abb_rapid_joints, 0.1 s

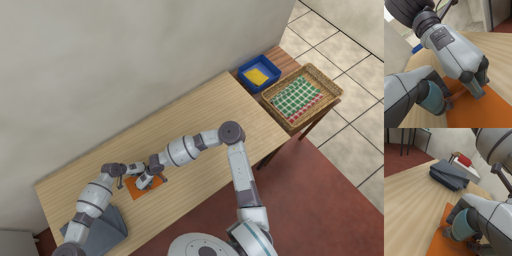R joints 128 30 -115 105 104 -32 -21, 650 69 24, -1 -1 -100, 9 100 -1, 0, tips 21 47 154, 28 67 155, 9 66 156. L joints 117 39 -101 89 118 -53 -58, 742 62 22, 0 1 -100, 9 100 1, 0, tips 22 -46 154, 28 -66 155, 3 -61 155. Torso joints 382. Base. Camera 203 -25 1500, 38 -22 -90, -57 -82 -4
T_ROB_R: MoveAbsJ [127.8,30.4,-115.4,104.8,103.7,-32.3,-20.8], vmax, fine, tool0;
T_ROB_R: g_MoveTo 0.0;
T_ROB_R: Set_thumb [21.1,47.1,154.3];
T_ROB_R: Set_index [28.1,67.4,155.1];
T_ROB_R: Set_middle [8.9,66.1,155.9];
T_ROB_L: MoveAbsJ [117.0,38.9,-100.7,89.0,118.4,-53.0,-58.2], vmax, fine, tool0;
T_ROB_L: g_MoveTo 0.0;
T_ROB_L: Set_thumb [21.5,-46.2,153.7];
T_ROB_L: Set_index [28.4,-66.2,154.8];
T_ROB_L: Set_middle [3.1,-61.2,154.5];
Set_torso [381.6];
Set_base [0.0,0.0,0.0];

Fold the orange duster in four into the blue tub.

T_ROB_R: MoveAbsJ [129.4,30.6,-115.1,105.7,104.5,-33.0,-20.3], vmax, fine, tool0;
T_ROB_R: Set_thumb [26.5,87.9,135.5];
T_ROB_R: Set_index [29.0,42.0,143.4];
T_ROB_R: Set_middle [7.3,50.5,147.5];
T_ROB_L: MoveAbsJ [118.3,39.3,-100.2,89.8,118.4,-53.8,-57.3], vmax, fine, tool0;
T_ROB_L: Set_thumb [26.3,-84.1,136.5];
T_ROB_L: Set_index [28.7,-42.0,143.5];
T_ROB_L: Set_middle [7.4,-48.3,148.3];
Set_torso [378.3];
Set_base [0.1,0.1,0.0];
